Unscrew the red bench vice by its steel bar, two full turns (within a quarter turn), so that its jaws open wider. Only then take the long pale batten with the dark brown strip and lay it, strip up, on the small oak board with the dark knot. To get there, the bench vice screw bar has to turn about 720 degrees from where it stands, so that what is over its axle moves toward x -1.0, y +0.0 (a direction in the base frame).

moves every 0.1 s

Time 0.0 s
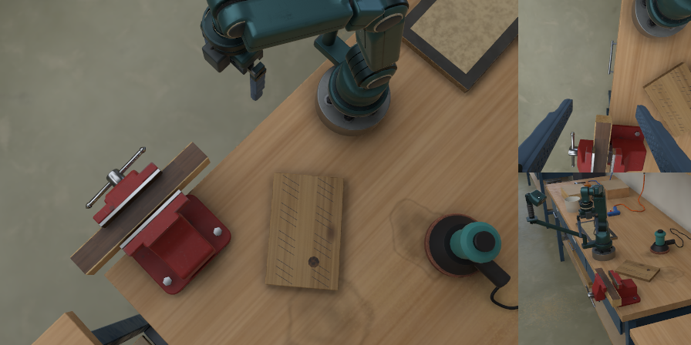C579 R493690328500600500571500430080

R500500500500500500460
R494501498498500502460
R485503495495500504460
R472508490491500507460
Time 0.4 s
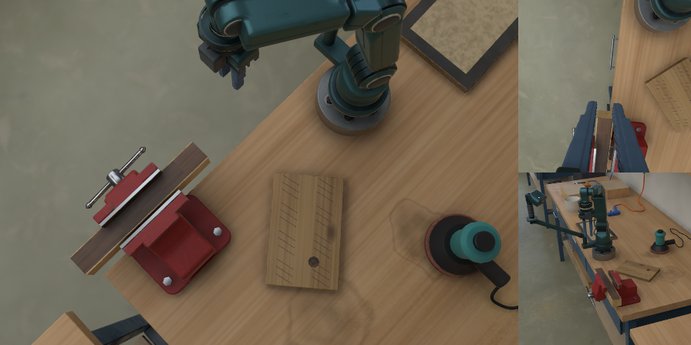C579 R490690326497600496571499430005

R462513487488500510500
R456518483486500512500
R453521482485500513500
R453524480484500514500
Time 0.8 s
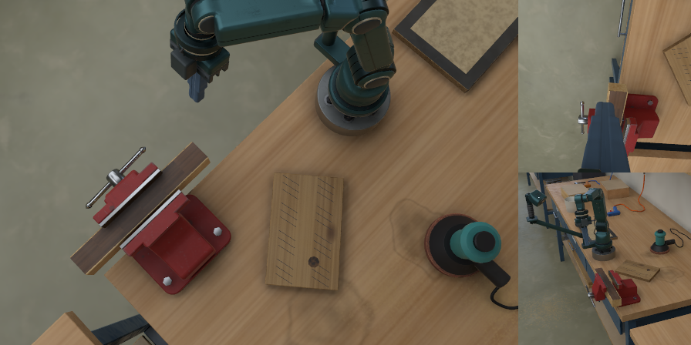C579 R474697321483596479571497430000

R454527480484500514500
R456529481484500514500
R458531482484500514500
R461531482484500514500
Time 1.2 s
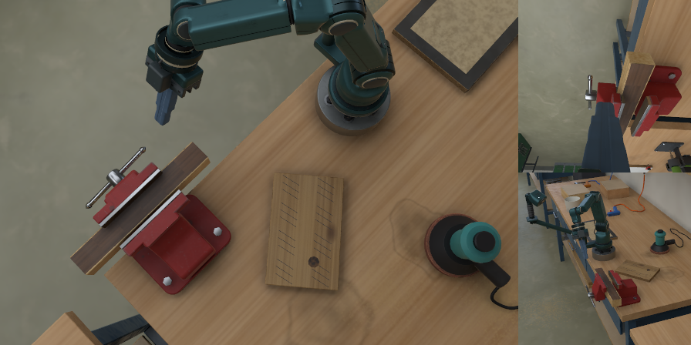C579 R459707314468586460572495431000

R464532483484500514500
R468532485484500514500
R472531487484500514500
R477530489484500514500
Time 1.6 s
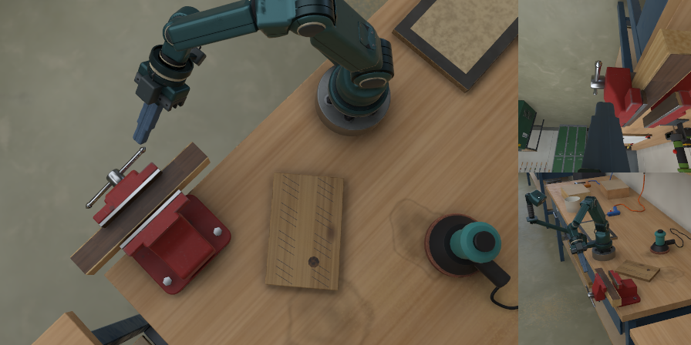C579 R447719308455570444573494432000

R482528492485500514500
R487523495486500513500
R491517498488500511500
R495515500491500508500
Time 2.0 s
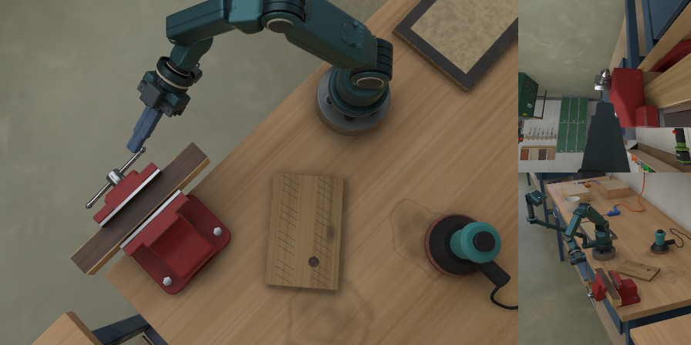C579 R443727307446552434574493433000

R497518502495500504500
R500526502498500500500
R501535502498500497500
R500543496498500496500
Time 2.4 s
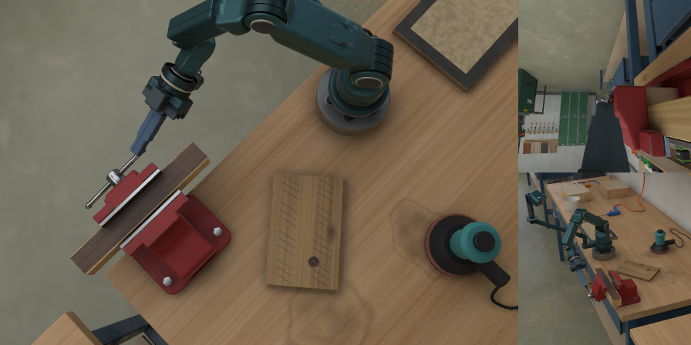C579 R443736307445549432574491434000

R496550488497499496500
R488549475497498496500
R479542465496498497500
R471528468496498497500
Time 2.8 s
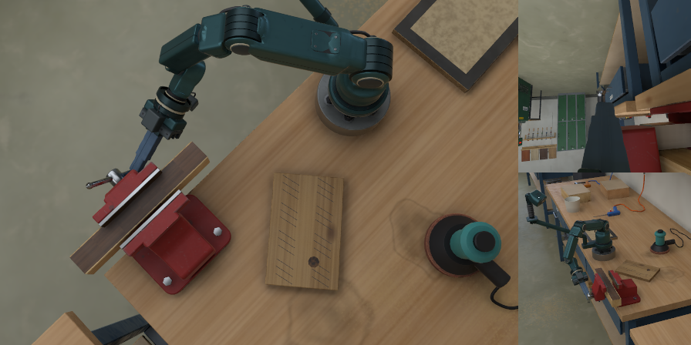C579 R437752300448548429575485435000

R464513481496498498500
R462494497
R463472510500499499500
R472464513
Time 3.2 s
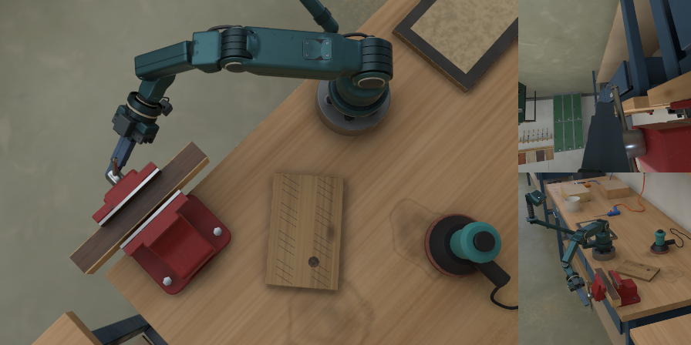C579 R425749299452548427576482438000

R484475509
R494490504
hold
hold
hold
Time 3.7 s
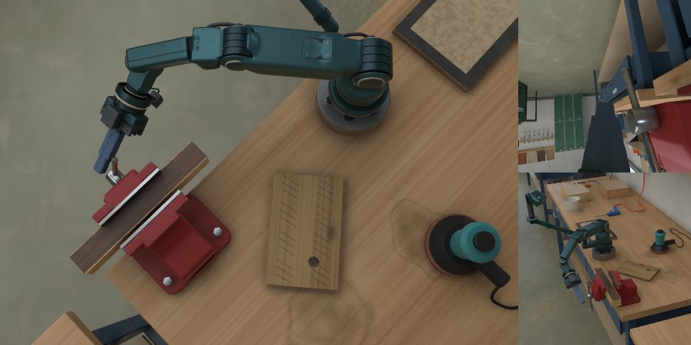C579 R422745300452548427576482438000

R497477497500499499500
R496454493501499499500
R501437488502498499500
R510439486503499498500
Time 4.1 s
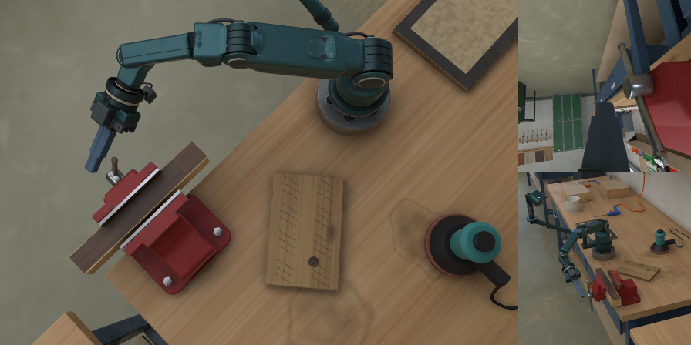C579 R422732298453549427577482438000

R522453488
R531471494502500499500
R535498508502501500500
R534520520502502500500
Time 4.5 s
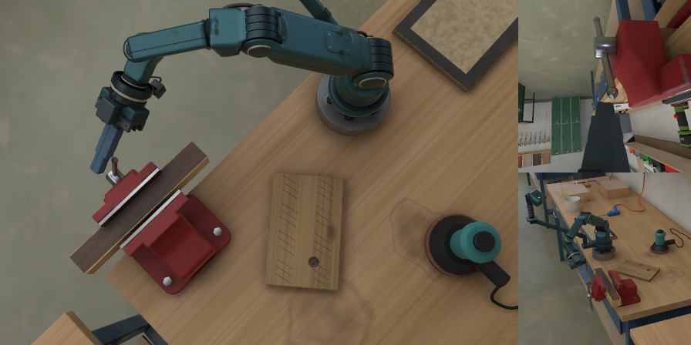C579 R431720296453552429576483438000

R529541528
R524555527500502498500
R514564516499502498500
R503564502497502498500
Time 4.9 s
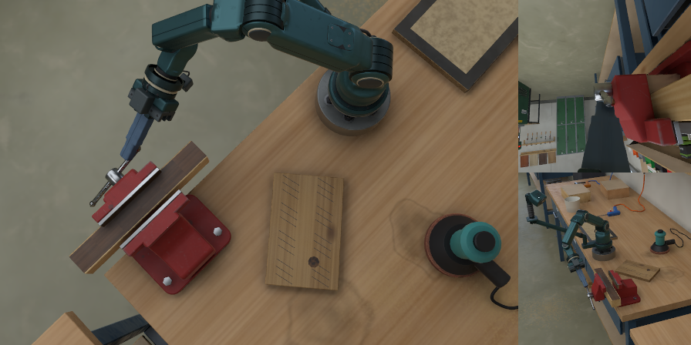C579 R439735305451551430574482435000

R491560484496502498500
R480549471496501498500
R472533474496500499500
R466516487497500500500
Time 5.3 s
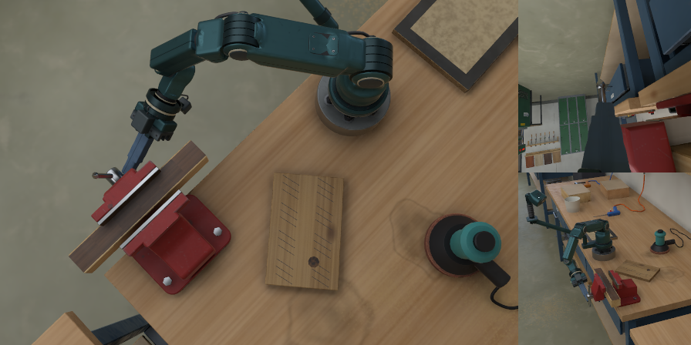C579 R433752299450549428573478435000

R464491503499500501500
R468467511501499501500
R477449508502498501500
R487440500503498500500
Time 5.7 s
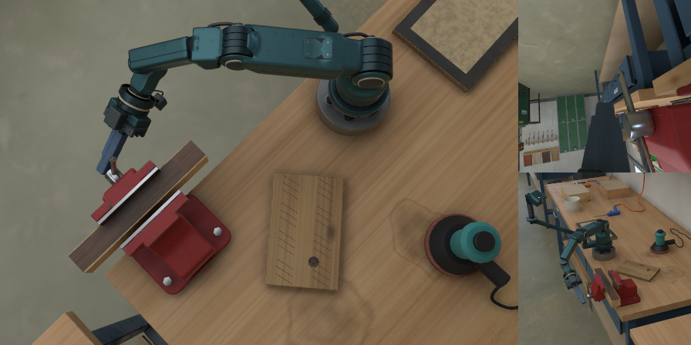C579 R423744300451548427574479437000

R499436491503498500500
R509438486503498500500
R521452487503498500500
R530471493503499500500
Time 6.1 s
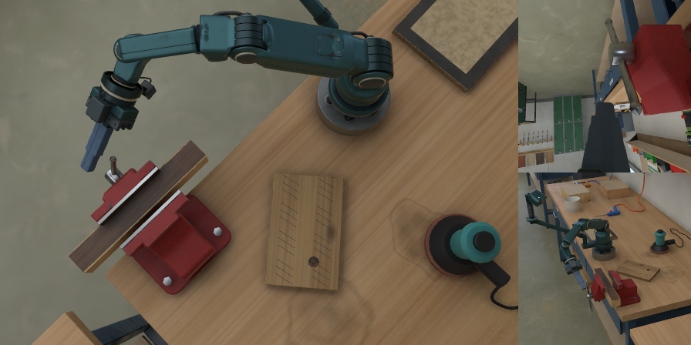C579 R425722297453551428576481438000

R534498506503500500500
R533521519502501500500
R528541527501502500500
R523555528501502499500
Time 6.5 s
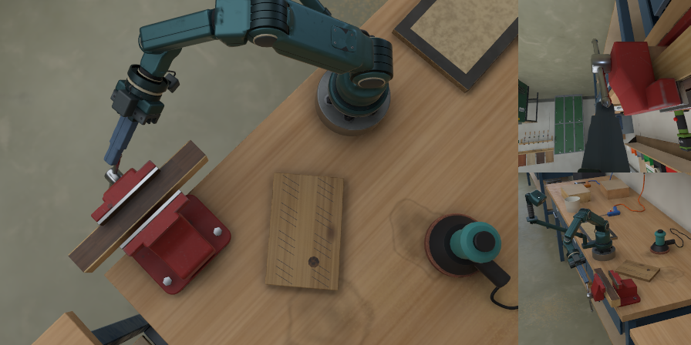C579 R436725301452552430575483436000

R513564517499502498500
R503563503498502498500
R491559485497501497500
R481549472496501498500
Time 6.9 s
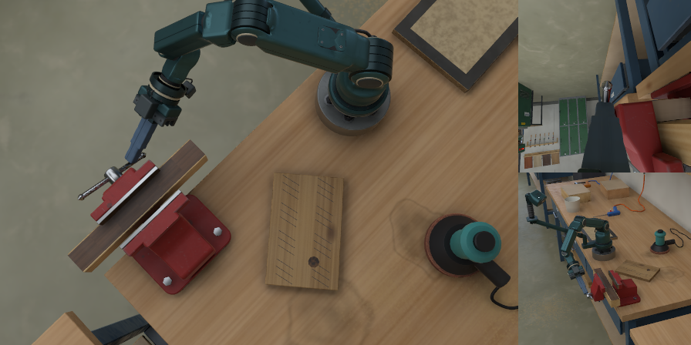C579 R437745304450551430573481434000

R472533474496500498500
R467516486496500499500
R464492502499500500500
R468468511500499500500
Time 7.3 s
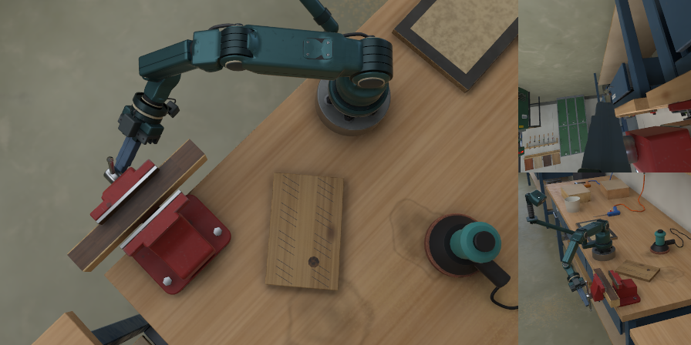C579 R427752299451548427573477436000

R477449508502498500500
R487440500503498500500
R498436490503498500500
R508438485503498501500
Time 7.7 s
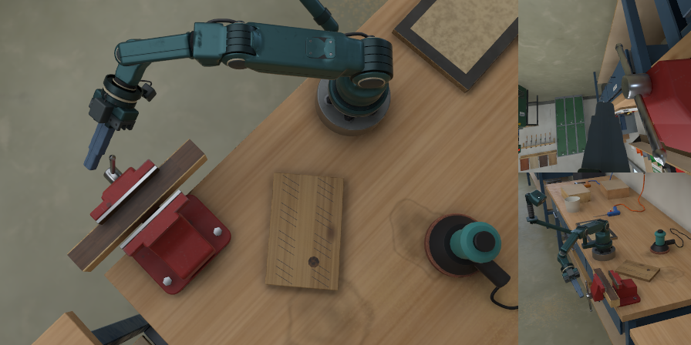C579 R421732300453551428575479437000

R520452487
R530471493502499501500
R535498507502500501500
R534522520502501502500
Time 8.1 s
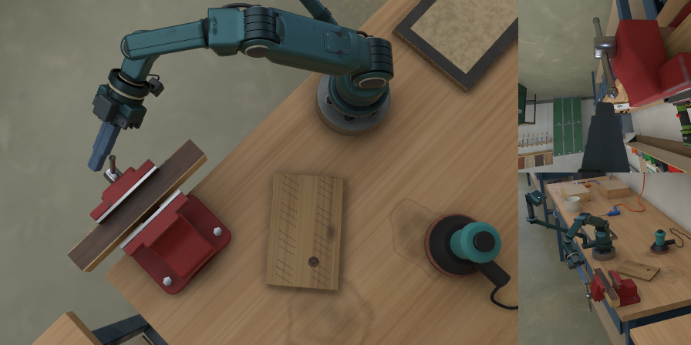C579 R430720297453552429576482437000

R529542528501502501500
R524556528501502500500
R514567516499502499500
R502565502497502500500
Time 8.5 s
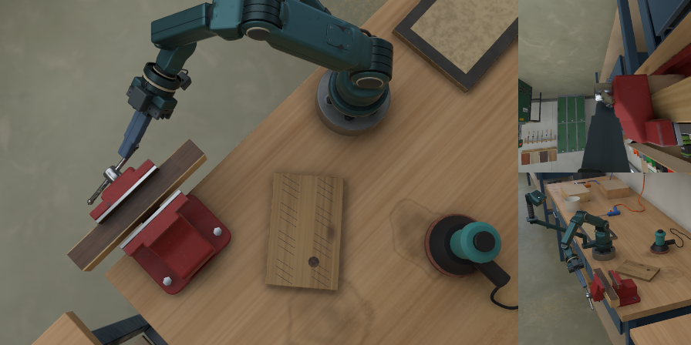C579 R438735306450551430574483435000

R490559483495501500500
R479546469494500501500
R471530471494499501500
R466517482495499501500
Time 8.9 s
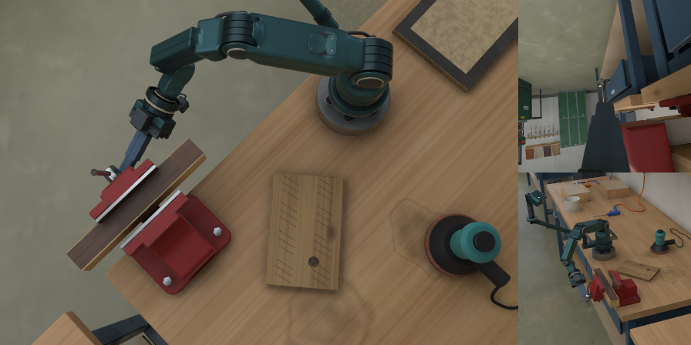C579 R432752299449545427574480436000

R465500497497499501500
R468481510499499501500
R475461510502499500500
R485447502504499499500
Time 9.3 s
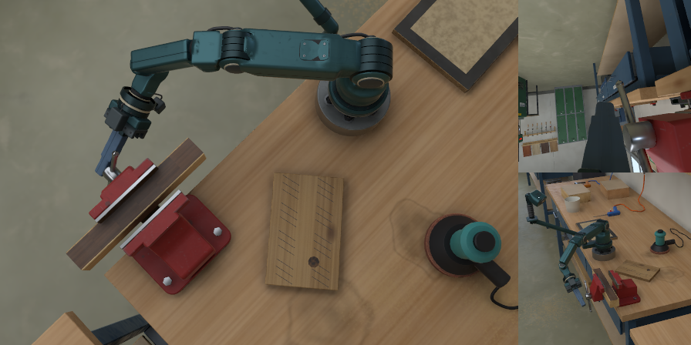C579 R421747300450543425576479438000

R496439491506499498500
R506438484506499498500
R517450486507499497500
R527467493507499497500
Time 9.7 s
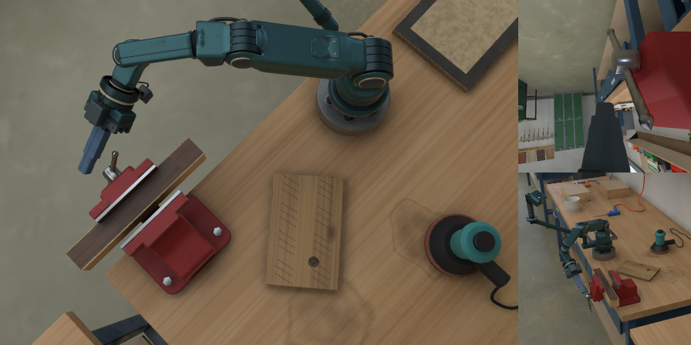C579 R422726296452550428576482437000

R534495508508500498500
R536520523509500499500
R533538532510501498500
R529546533511500497500
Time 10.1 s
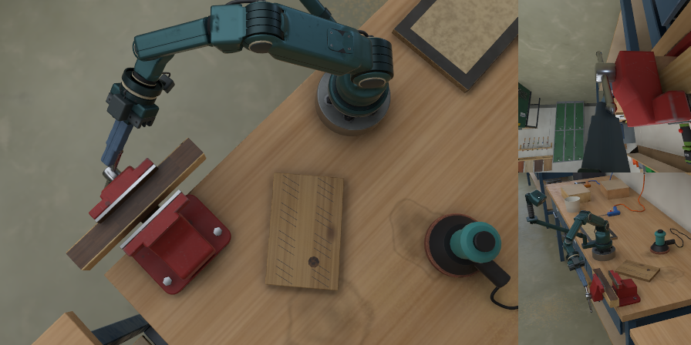C579 R433728302452558434575487435000

R523533527511501496500
R519511523511501496500
R518487514512502495500
R522477504513502493500
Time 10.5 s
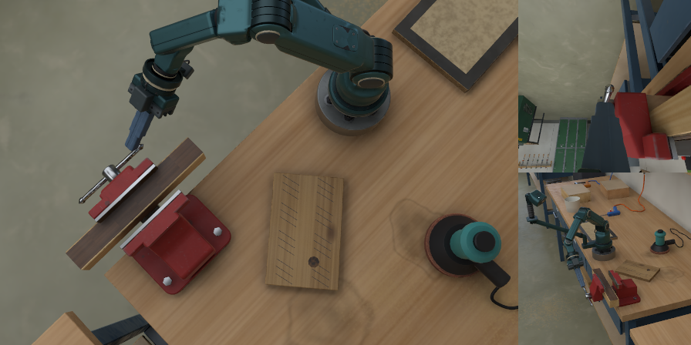C579 R441734310454569443573493432000

R531473492515502491500
R540471483516502490540
R547473477516501491540
R550477474514501491540
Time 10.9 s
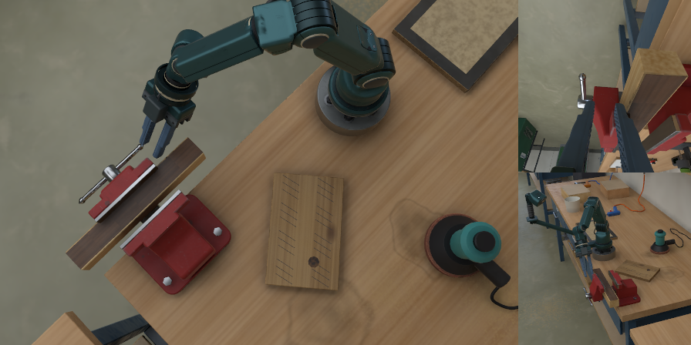C579 R454724306462583459571498430038

R538485480510501493530
R521493489
hold
hold
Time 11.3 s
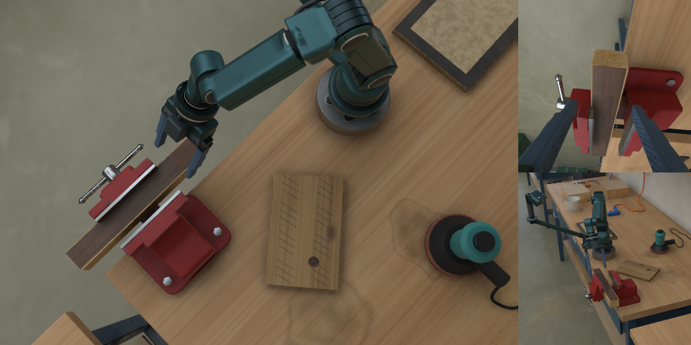C579 R464720300466588467571500429068

R500500500500500500500
R500500500
hold
R500501500500500500497
R497512496
R493528492500500500494
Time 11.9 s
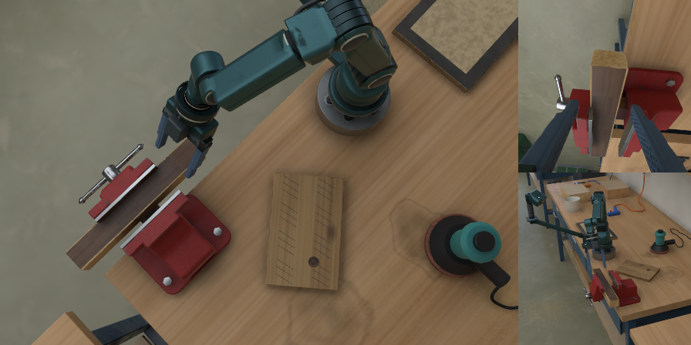C579 R464721300466588467570500429065

R491536489
R490535490
R493523493
R496512496
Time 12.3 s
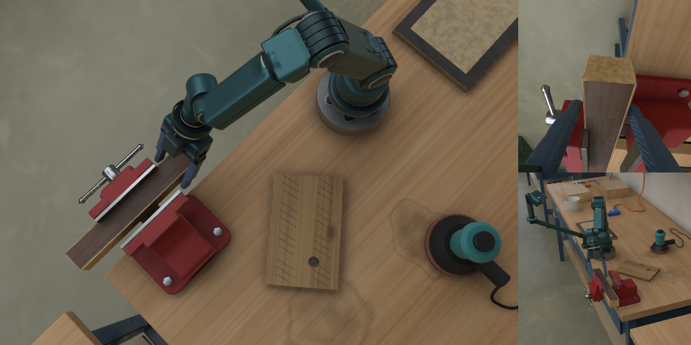C579 R461733297466588467570500429060

R499503499
hold
R500500500500500500460
R500500500500500500460
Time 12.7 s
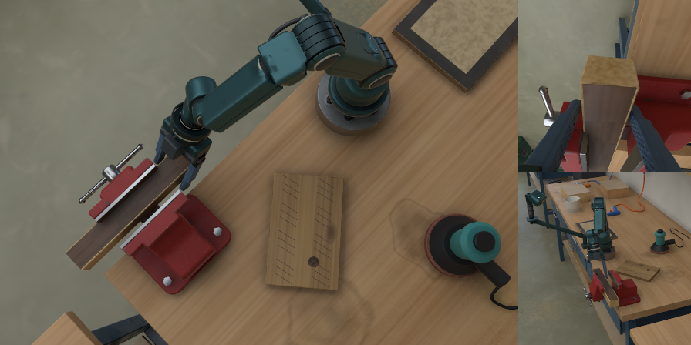C579 R460734296466588467571500429060

R500500500500500500460
R500500500500500500490
R500500500501500500490
R500500500501500500490
hold
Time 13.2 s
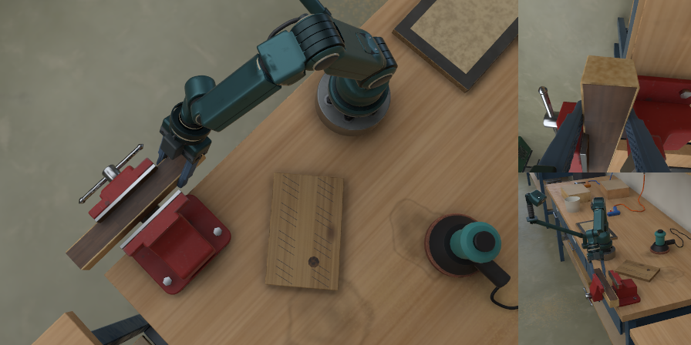C579 R460734296467588466571499429045

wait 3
R501500499501502500500
R502500498500504500500
R502500497500505500500
R503500497500506500500
R503500497500506501500
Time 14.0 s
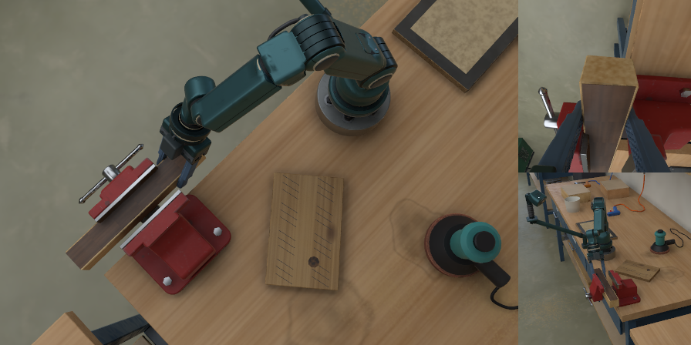C579 R460734296467588467569499428045

hold
hold
R504500497
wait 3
R504500496
R504500496501504500500
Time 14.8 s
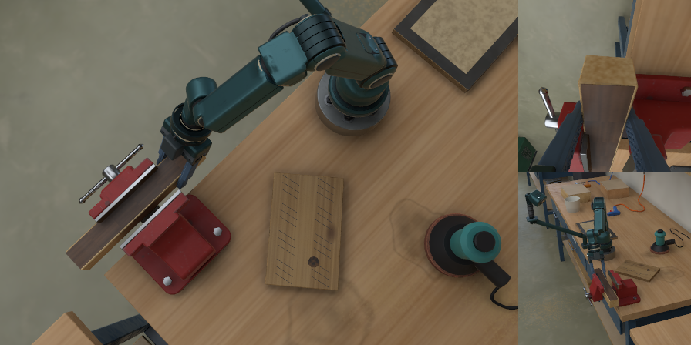C579 R460734296466588467569499427045

hold
R505500496
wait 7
R505500496
hold
hold
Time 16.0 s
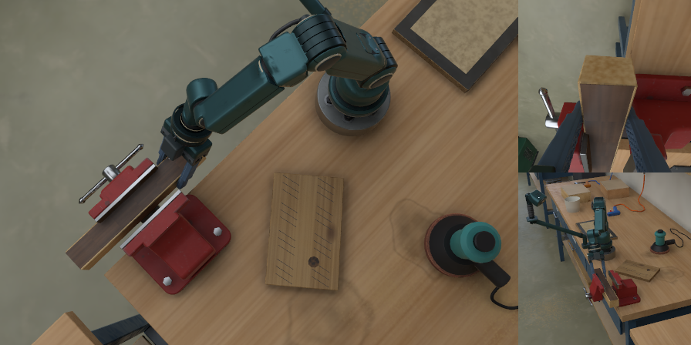C579 R460734296466588468568499426046

hold
hold
hold
hold
hold
hold
R505500495
hold
hold
hold
R505500495500503500500
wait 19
R505500495501503500500
hold
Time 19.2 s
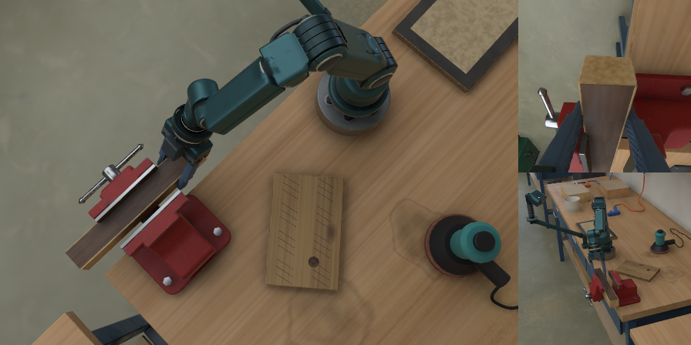C579 R460734296465588468567499426046

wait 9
R505500496500503499500
hold
hold
hold
